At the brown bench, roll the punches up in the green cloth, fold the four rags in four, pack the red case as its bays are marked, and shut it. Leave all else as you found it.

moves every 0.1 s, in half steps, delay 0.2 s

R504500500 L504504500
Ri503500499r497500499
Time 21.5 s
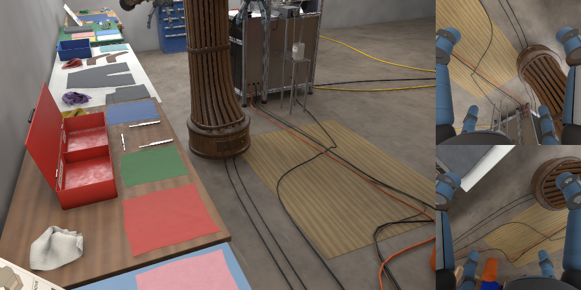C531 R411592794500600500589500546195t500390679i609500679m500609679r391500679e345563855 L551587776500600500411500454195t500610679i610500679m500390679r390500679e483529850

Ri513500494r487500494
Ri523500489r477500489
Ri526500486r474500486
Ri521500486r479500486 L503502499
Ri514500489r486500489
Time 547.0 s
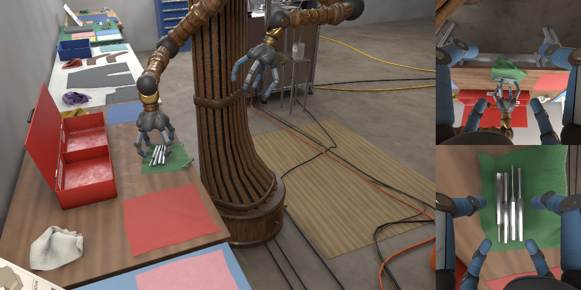C531 R429674543500600500572500431107t500437679i563500679m500563679r437500679e436594647 L531621581459590483586531459139t500580679i579500679m500421679r421500679e649556646

R499516502
hold
hold
Rt500502500i498500500m500497500r503500500
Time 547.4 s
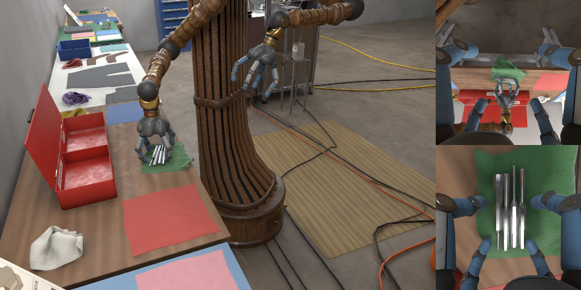C531 R429680543500600500572500431106t500438679i563500679m500563679r437500679e437596646 L531621581459590483586531459139t500580679i579500679m500421679r421500679e649556646

Rt500503499i496500500m500496499r504500499
Rt500507499i491500499m500491499r509500499
Rt500501500i499500500m500499500r501500500
Rt500503500i496500500m500495500r505500500
Rt500500501i500500501m500500501r500500501
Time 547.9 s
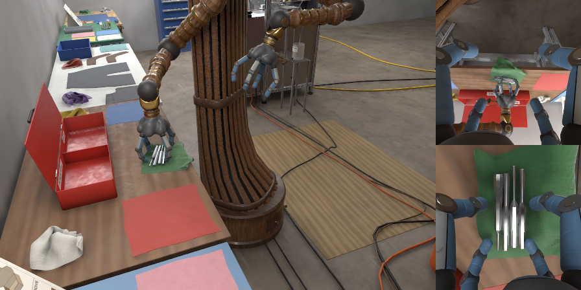C531 R429680543500600500572500431098t500441678i559500678m500559678r441500678e437596646 L531621581459590483586531459139t500580679i579500679m500421679r421500679e649556646

R501500503t500503500i496500500m500496500r504500500
Rt500506499i491500498m500491498r509500498
Rt500507498i490500498m500490498r510500498
Rt500506498i492500498m500491498r508500498
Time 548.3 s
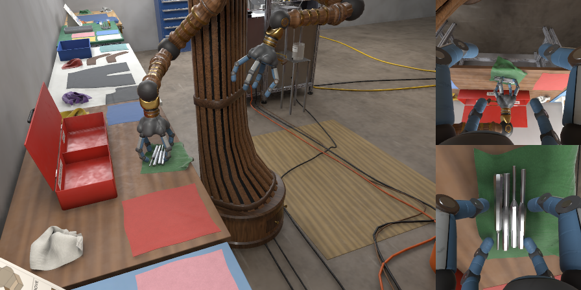C531 R429680543500600500572500431093t500443679i557500679m500556679r444500679e437596646 L531621581459590483586531459139t500580679i579500679m500421679r421500679e649556646

R499500504t500498501i504500501m500504501r495500501
R499502504i507500502m500507502r493500502
R499506502m500508502
R499508502i503500501m500503501
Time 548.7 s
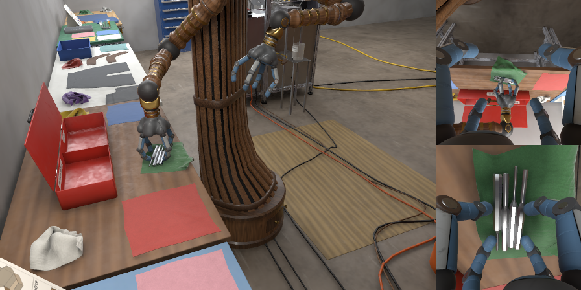C531 R429680543500600500572500431079t500450677i549500677m500548677r453500677e437596647 L531621581459590483586531459139t500580679i579500679m500421679r421500679e649556646

R499506502i500499500
R497502501500496500500i499500500
R496502500500492500500
R494502500500492500500
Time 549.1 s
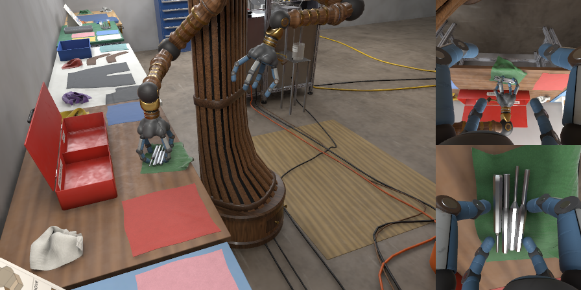C531 R429681543500600500572500431089t500446679i555500679m500555679r446500679e437596646 L531621581459590483586531459139t500580679i579500679m500421679r421500679e649556646

R492500499500490500500
R492500499500490500500i498498500m500499500r499500500
R492500499499490502500
R494500500499492502500
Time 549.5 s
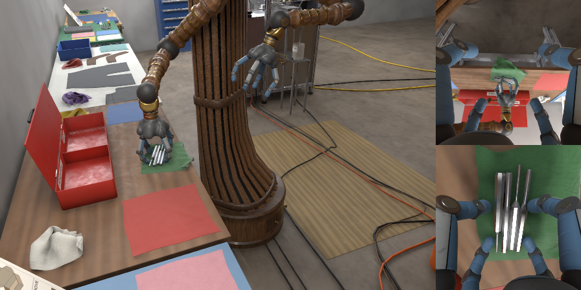C531 R428682543500600500577500436089t500446679i556501679m500555679r447500679e436595645 L531621581459590483586531459139t500580679i579500679m500421679r421500679e649556646

R494502500500492500500m499499499r498500500
R494502500500490500500
R492500499499490502500i497498499
R491500501499490502500t500499500i497498500m500499500
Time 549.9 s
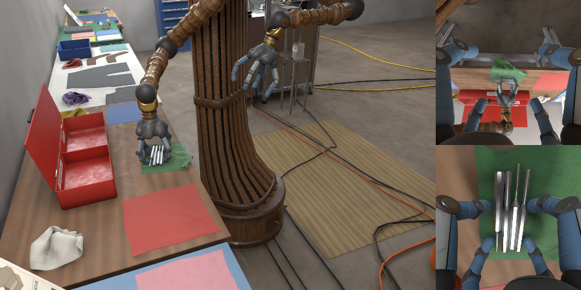C531 R427682542500600500581500441089t500446679i555501679m500555679r447500678e434593644 L531621581459590483586531459139t500580679i579500679m500421679r421500679e649556646

R491500501498490499500r498500501
R494500500498492499500e503504497
R494500500500492500500e510514495
R494502500500490500500r498501501e512516496
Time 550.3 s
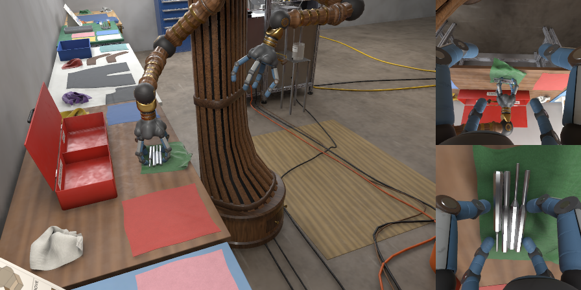C531 R426682542500600500585500447089t500446679i554500679m500554679r446500678e432592644 L531621581459590483586531459139t500580679i579500679m500421679r421500679e649556646

R492502499499490502500i497498499e510512495
R492502499499492502500m500500501e504506495
R494502498500492500500
R494502498500490500500
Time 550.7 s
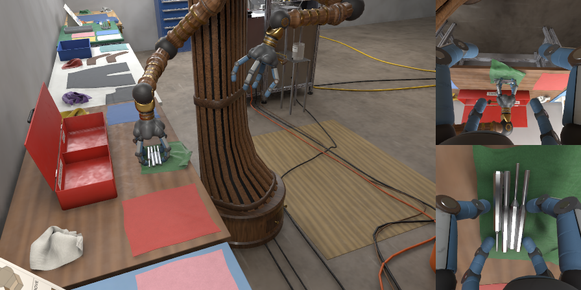C531 R424681541500600500588500453089t500446679i554500679m500554679r446500679e434594644 L531621581459590483586531459139t500580679i579500679m500421679r421500679e649556646

R494502500500490500500i499499500m499500500
hold
hold
Rr497499501
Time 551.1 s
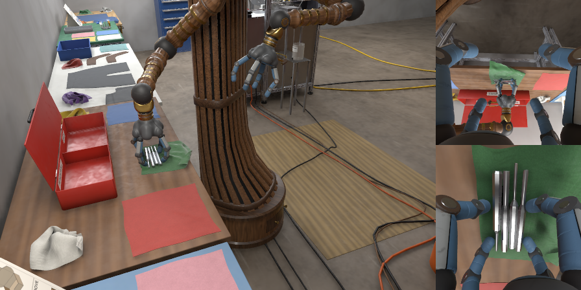C531 R423681541500600500591500459089t500445679i554499679m500555679r446500679e433593643 L531621581459590483586531459139t500580679i579500679m500421679r421500679e649556646

Rm499499500
hold
Ri499500500r497499500
R499502502500498500500
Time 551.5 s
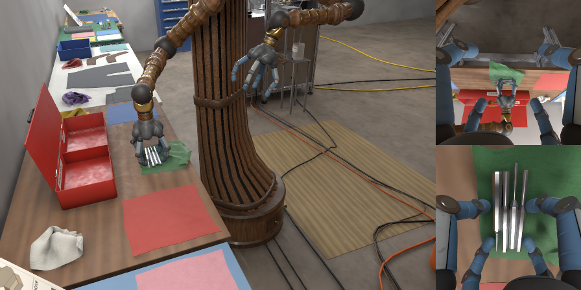C531 R423681541500600500592500460090t500445679i554499679m500555679r446500679e433593643 L531621581459590483586531459139t500580679i579500679m500421679r421500679e649556646

R501502503500496500500m500499499
R503502503500494500500
R503502503500492500500i500499500
R503500503500492500500i501500500
R505500504500492500500
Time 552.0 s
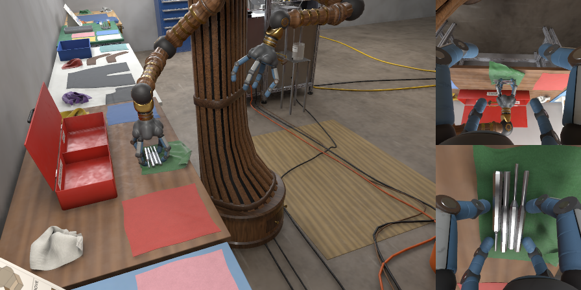C531 R424682541500600500593500462089t500445679i553500679m500554678r445499679e433593643 L531621581459590483586531459139t500580679i579500679m500421679r421500679e649556646

R505502504500492500500m500501501r500501501
R505500504500494500500r500502501
R505498504i502499501r501502501
R504494501i501500500r501503500
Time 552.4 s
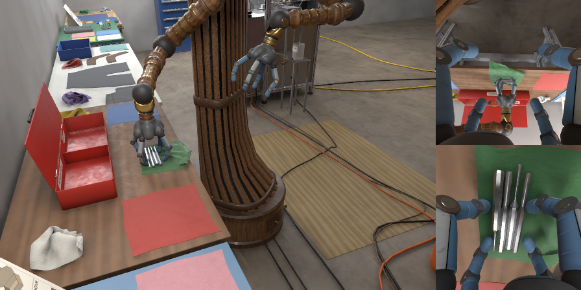C531 R424682541500600500595500468089t500445679i553500678m500554678r444498679e432592643 L531621581459590483586531459139t500580679i579500679m500421679r421500679e649556646

R501492503
R499490502500502500500r502502500
R503492503r502501500
R509494505r501499500
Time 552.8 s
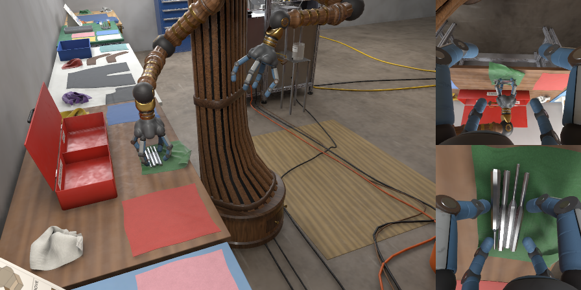C531 R425681541500600500595500469090t500445679i554500679m500555679r444501679e432591644 L531621581459590483586531459139t500580679i579500679m500421679r421500679e649556646

R514498507500502500500
R514498507r501499499
R514498507t500501500
R514500507
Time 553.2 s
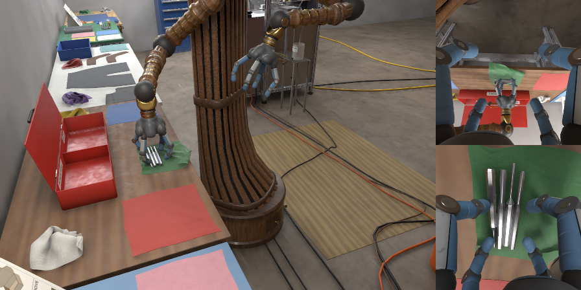C531 R426680542500600500595500467090t500445679i554500679m500555679r445500680e432591645 L531621581459590483586531459139t500580679i579500679m500421679r421500679e649556646

R514500507501502498500
R514500507m500499500
R514500507t500503499i496500499m500495499r504500499
R514500507500502500500t500506499i492500499m500491498r508500499
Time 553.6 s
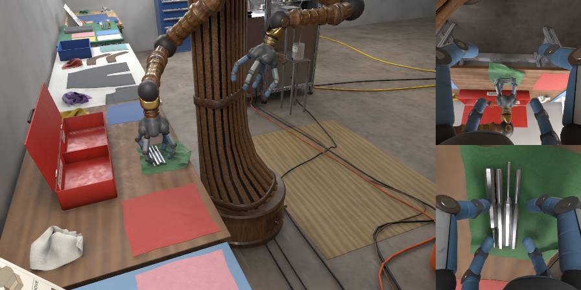C531 R429680543500600500594500466090t500445679i554500679m500555679r445500679e433592646 L531621581459590483586531459139t500580679i579500679m500421679r421500679e649556646

R514500507i493500499
R514498507
R512498507t500503500
R512500507498502499500t500501500i501500501m500501501r501501500
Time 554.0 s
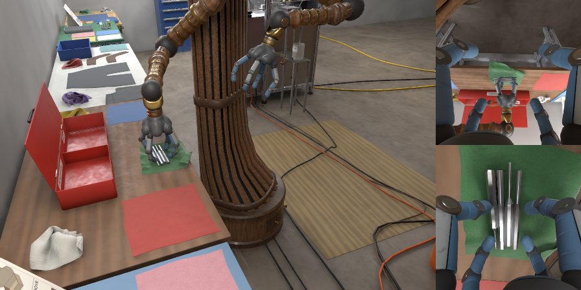C531 R432680544500600500594501465079t500449678i548500678m500547678r451499678e434593647 L531621581459590483586531459139t500580679i579500679m500421679r421500679e649556646

R514500507t500501500i501500501
R514500507501502498500t500498500i504500501m500505501r497501500
R514500507r496501500
R512500509t500498500i503500500m500504500
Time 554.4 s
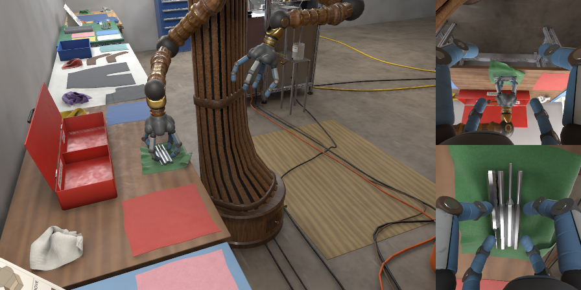C531 R435680545499600499594500465077t500450678i548500678m500547678r452499678e435593648 L531621581459590483586531459139t500580679i579500679m500421679r421500679e649556646

R512500509500502500500i502500500
R514500509t500499500i502500500m500502500
R511500506r499501501
Rt500499501m500502501
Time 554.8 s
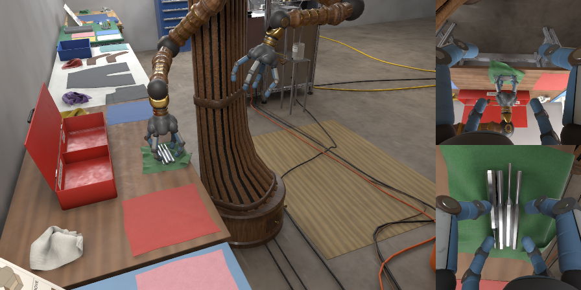C531 R438680546500600500593500464084t500448678i551500679m500551678r448499678e436594649 L531621581459590483586531459139t500580679i579500679m500421679r421500679e649556646

Rr499501501
Ri501500500
hold
hold
R499494504t500499500i502500500m500502500r498500500
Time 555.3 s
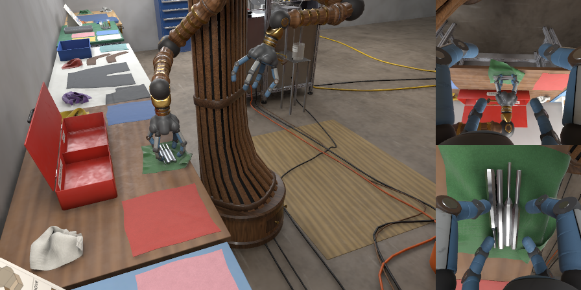C531 R439680546500600500593500463088t500446679i553500679m500554679r447500679e437594650 L531621581459590483586531459139t500580679i579500679m500421679r421500679e649556646

R497490501t500498500i503500500
R496490500t500496500i504500501m500503500r497500500
R497488501t500498500i502500501
R502480501500504500500i501500500
R504472500500506500500t500501500i499500500m500499500r500500499
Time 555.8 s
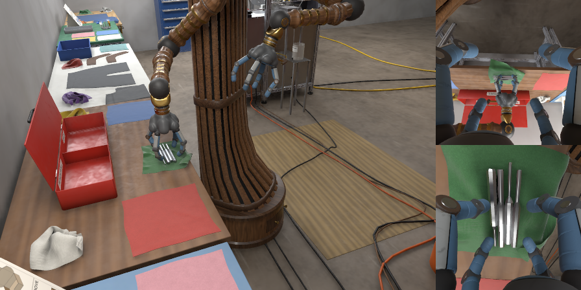C531 R439678546500600500593500463092t500444679i556500679m500556679r445500679e436594650 L531621581459590483586531459139t500580679i579500679m500421679r421500679e649556646

R506468500500506500500r501500500
R509470499500508500500t500503500i497500500m500497500r503500500
R512480496500512496500t500503499i495500499m500495499r504500499
R516492491500516494500t500506498i492500498m500492498r508500498
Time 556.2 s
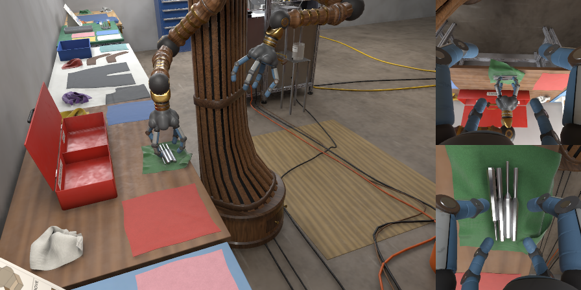C531 R440673546500600500592500460093t500444679i556500679m500556679r444500679e436593650 L531621581459590483586531459139t500580679i579500679m500421679r421500679e649556646

R515500489500518494500t500504500i497500500m500497500r503500500
R517500489500518494500t500502500i497500500m500497500r503500500e522528487
R516500491500518494500t500499501i500500501m500500501r500500501e521526489
R516500491498518493500t500504500i496500500m500496500r504500500
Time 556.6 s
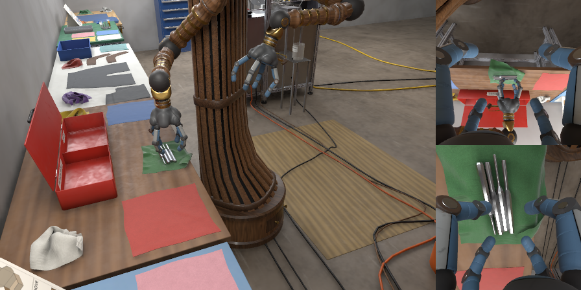C531 R443671544503600500587497450081t500449678i550500678m500550678r450500678e438596648 L531621581459590483586531459139t500580679i579500679m500421679r421500679e649556646

R516498491498518493500i496500500m500496500
R517498489500518494500t500504500i495500500m500495500r504500500
R516498491500518494500t500504500i496500500m500496500r504500500
R516500491500518494500t500504500i496500500m500496500
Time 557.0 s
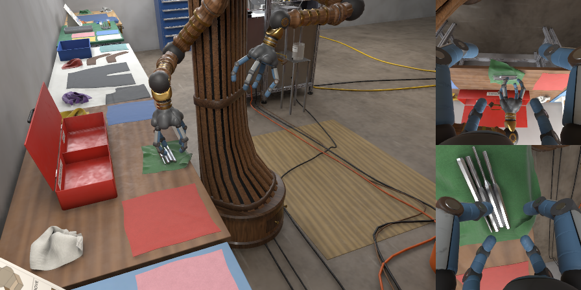C531 R447671541508600499579493439075t500452678i547500679m500547679r452500678e443601646 L531621581459590483586531459139t500580679i579500679m500421679r421500679e649556646

R514500490500518494500t500504500i496500500m500496500r504500500
R517498489500518494500t500504500i496500500m500496500r504500500
R516498491498518493500t500504500i496500500m500496500
R516500491498518493500t500504500i496500500m500496500r504500500
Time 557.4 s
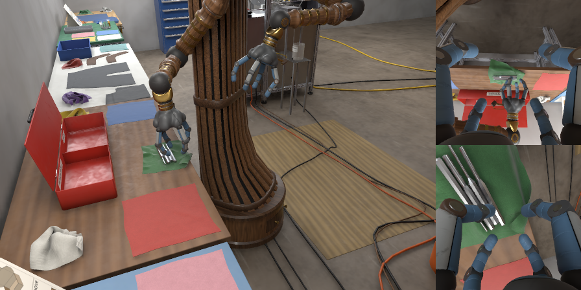C531 R451671538513599498569490428066t500457678i542500679m500542679r456500678e446605644 L531621581459590483586531459139t500580679i579500679m500421679r421500679e649556646

R516500491500518494500t500504500i496500500m500496500r504500500
R516498491500518494500t500504500i496500500m500496500
R516498491500518494500t500504500i496500500m500495500r504500500
R516498491500518494500t500504500i495500500m500495500r504500500
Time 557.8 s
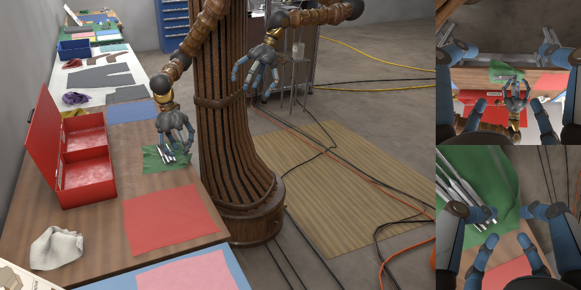C531 R455671536517598496558486419056t500462678i538500679m500538679r461500678e451609642 L531621581459590483586531459139t500580679i579500679m500421679r421500679e649556646

R517498489498518493500t500504500i495500500m500495500
R514498490498516493500t500504500i496500500m500496500r504500500
R508500496500510496500r504500500
R502500501r504500500
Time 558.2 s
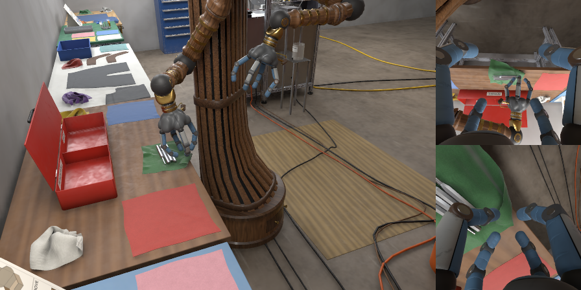C531 R459671533521597493545484412045t500467678i533500679m500532679r465500678e456613641 L531621581459590483586531459139t500580679i579500679m500421679r421500679e649556646

Rt500501500i496500499m500496499r502500499
Rt500505498i492500497m500492497r506500497
R499500502t500501500i499500500m500499500r501500500
R501512503t500499501i503500501m500503501r500500502
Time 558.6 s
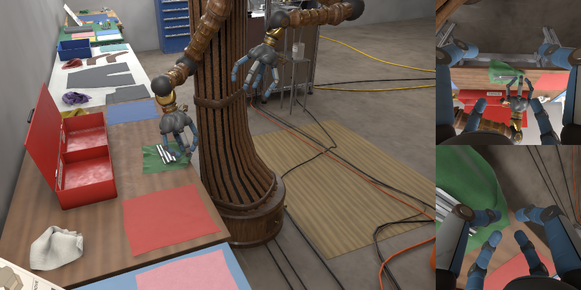C531 R460671532523597492541483410040t500470678i530500679m500529679r469500678e457614641 L531621581459590483586531459139t500580679i579500679m500421679r421500679e649556646

R501524503r498500502
R501530503
R502528501
R502520501
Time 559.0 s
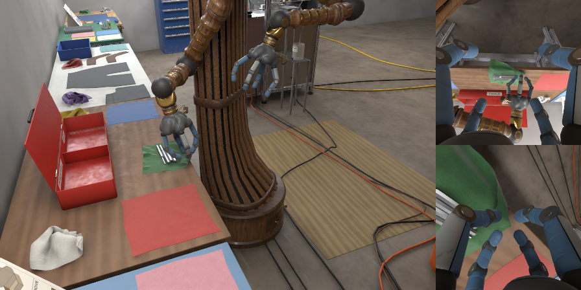C531 R460674532523597492541483410038t500471679i529500678m500528678r470500679e458614641 L531621581459590483586531459139t500580679i579500679m500421679r421500679e649556646

R501514503
R501510503
R501508503
R506504502
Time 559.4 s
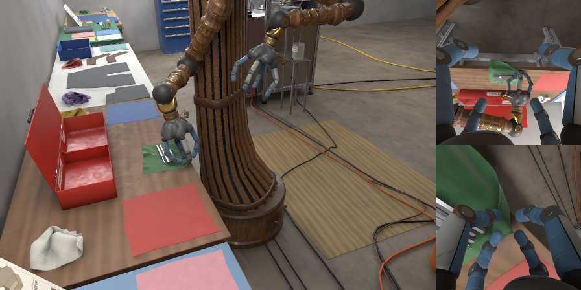C531 R461679532523597492541483410039t500470679i530500679m500529679r470500679e459615641 L531621581459590483586531459139t500580679i579500679m500421679r421500679e649556646

R510500502500498500500
R512498502
R512498502500496500500
R513498500
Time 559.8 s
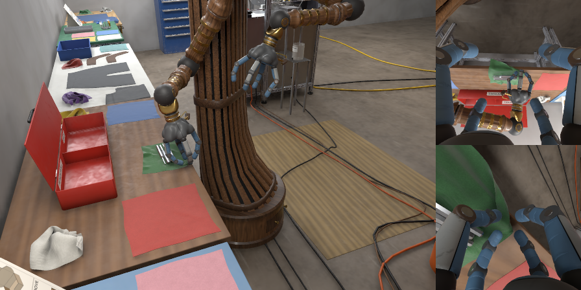C531 R462680532523597492541483411039t500470679i530500679m500529679r470500679e459615641 L531621581459590483586531459139t500580679i579500679m500421679r421500679e649556646

R515500501500498500500
R515500501500498500500
R515498501
R515498501500496500500
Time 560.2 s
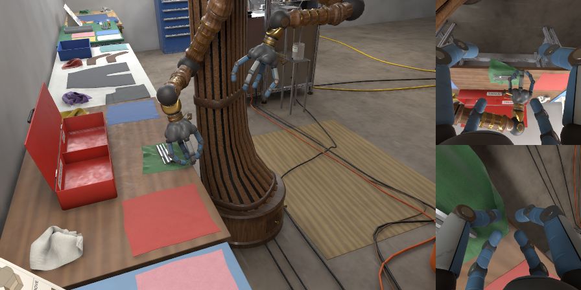C531 R465680531523597493543483411039t500470679i530500679m500529679r470500679e459616640 L531621581459590483586531459139t500580679i579500679m500421679r421500679e649556646

R512500502
R512500502
R513498500498498499500
R515498501
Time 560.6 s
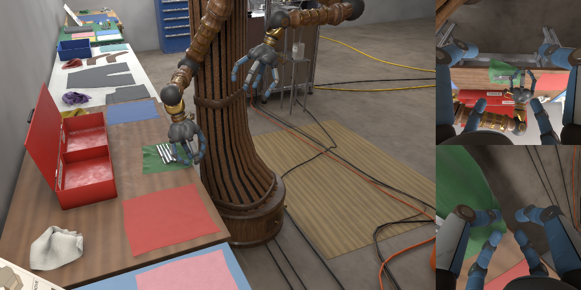C531 R468680531523597493545483412039t500470679i530500679m500529679r471500679e460616640 L531621581459590483586531459139t500580679i579500679m500421679r421500679e649556646

R514498503500496500500
R512498502
R513498500501498498500
R513498500501498498500
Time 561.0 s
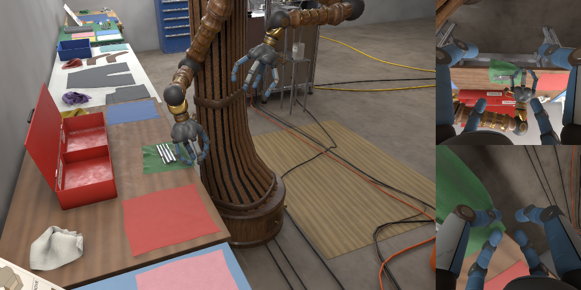C531 R471680531523597493547483413039t500470679i530500679m500529679r470500679e460616640 L531621581459590483586531459139t500580679i579500679m500421679r421500679e649556646

R512500502500498500500
hold
R501498503
hold
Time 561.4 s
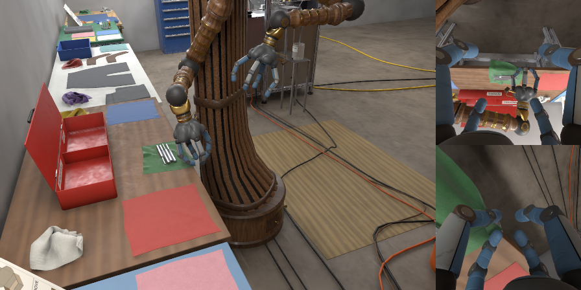C531 R474680531523597494548483414039t500470679i530500679m500529679r470500679e460616639 L531621581459590483586531459139t500580679i579500679m500421679r421500679e649556646

hold
hold
hold
R506500502500496500500
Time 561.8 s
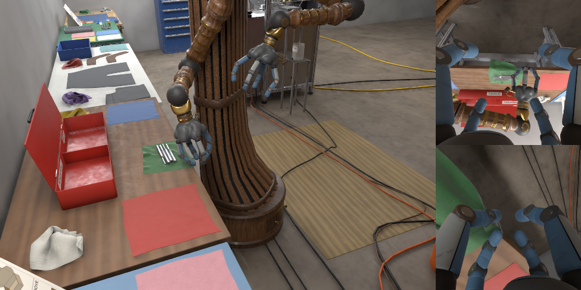C531 R474680531523597494548483414039t500470679i530500679m500529679r470500679e460616639 L531621581459590483586531459139t500580679i579500679m500421679r421500679e649556646

R512500502500494500500
R515502501500494500500
R515502501500494500500
R514500503498494499500
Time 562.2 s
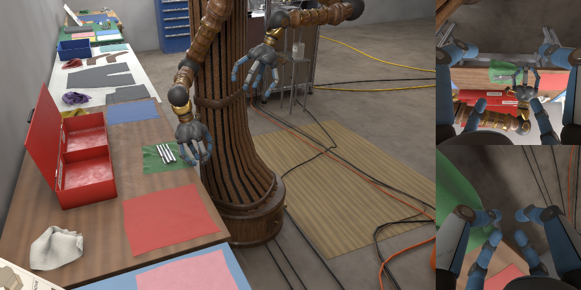C531 R476680531523597495550483415039t500470679i530500679m500529679r470500679e460616639 L531621581459590483586531459139t500580679i579500679m500421679r421500679e649556646

R514500503498494499500
R514500503500496500500
R515496501500494500500
R509474504500492500500
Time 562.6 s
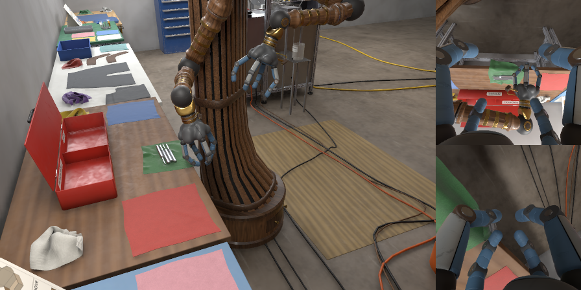C531 R479681531524597495554483418039t500470679i530500679m500529679r470500679e460616638 L531621581459590483586531459139t500580679i579500679m500421679r421500679e649556646

R502452507500490500500
R499440508500488500500
R495442507500488500500t500499500m500501500r499500500
R470462501501488498500
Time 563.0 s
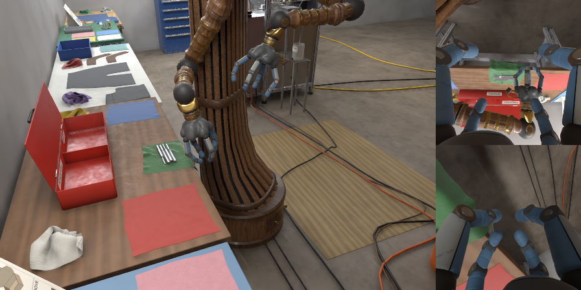C531 R481676531524597497559483421039t500470679i530500679m500529679r470500679e458616637 L531621581459590483586531459139t500580679i579500679m500421679r421500679e649556646

R440484495501488498500i501500500m500501500
R426496492500488500500m500501500e444464485
R426496492500488500500t500499500i501500500m500501500r499500500e432454487
R424492493498488499500i501500500m500501500e445462486
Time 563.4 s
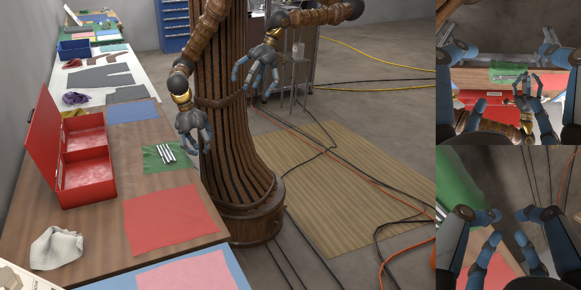C531 R476668531524597499565483426041t500470679i530500679m500530679r470500679e453613635 L531621581459590483586531459139t500580679i579500679m500421679r421500679e649556646

R426492494498488499500t500499500i502500500m500501500r499500500
R427494494498488499500t500499500i501500500m500501500r499500500
R428494492499488502500t500499500i501500500m500502500r498500500
R426494492499488502500i501500500r499500500
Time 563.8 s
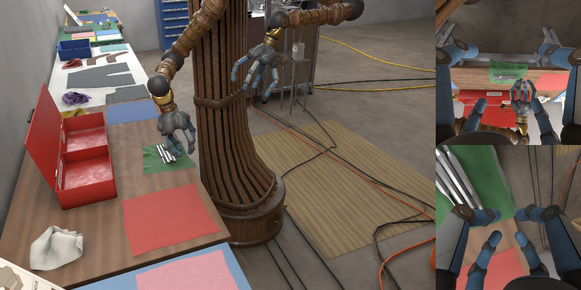C531 R458667529525597502572483433043t500469679i531500679m500531679r469500679e441605632 L531621581459590483586531459139t500580679i579500679m500421679r421500679e649556646

R426494492500488500500t500499500r499500500
R426494494500488500500
R426494494497488501500t500499500i501500500m500501500r499500500
R427492494497488501500t500499500r499500500
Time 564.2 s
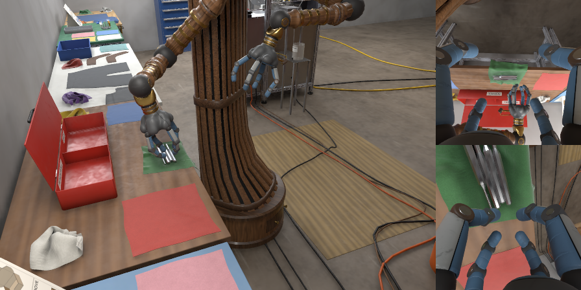C531 R442666527524597504578483440046t500468679i532500679m500533679r468500679e434598628 L531621581459590483586531459139t500580679i579500679m500421679r421500679e649556646

R434492494499490502500
R458496497499494502500
R485498499
hold
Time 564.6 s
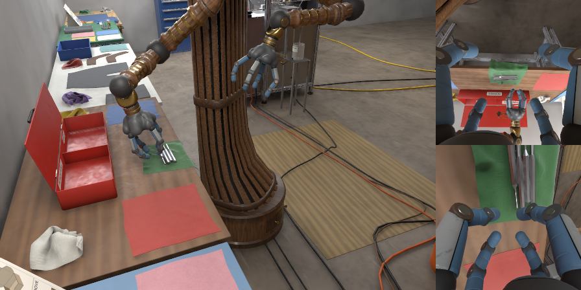C531 R427665525524597506583483448047t500467679i533500679m500534679r467500679e427592624 L531621581459590483586531459139t500580679i579500679m500421679r421500679e649556646

hold
hold
hold
hold
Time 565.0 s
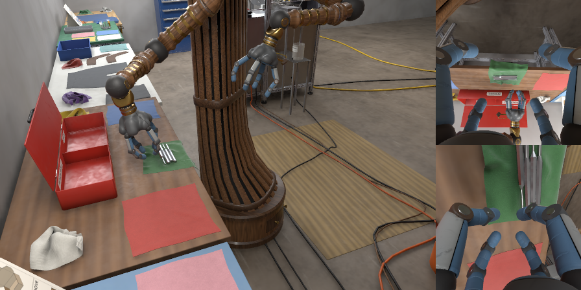C531 R425665524523597506584483448048t500466679i533500679m500534679r467500679e426591623 L531621581459590483586531459139t500580679i579500679m500421679r421500679e649556646

R501500503
hold
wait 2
R499506502501500498500t500499500i501500500m500501500r499500500
R498514499501502496500t500498500i502500500m500502500r498500500
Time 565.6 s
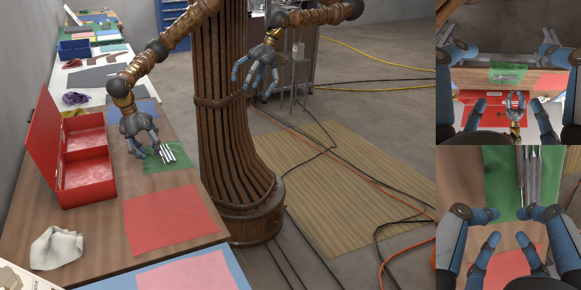C531 R425665524523597506584483448048t500466679i533500679m500534679r467500679e427591623 L531621581459590483586531459139t500580679i579500679m500421679r421500679e649556646

R497518497
R497518497499502497500t500498500i502500500m500502500r498500500
R499520497500504496500
R499518497501504496500t500498500i502500500m500502500r498500500
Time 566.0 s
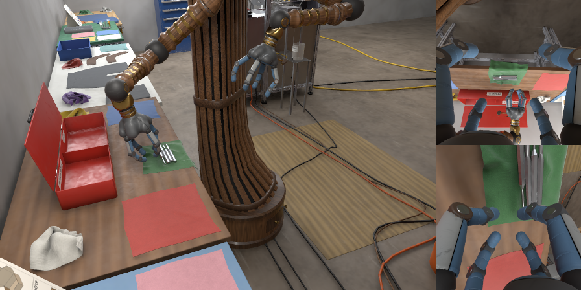C531 R425667524525597506583482447051t500465679i535500679m500535679r465500679e427592622 L531621581459590483586531459139t500580679i579500679m500421679r421500679e649556646

R497518497501504498500t500499500
R497518497501502498500
R498518499
R499520502
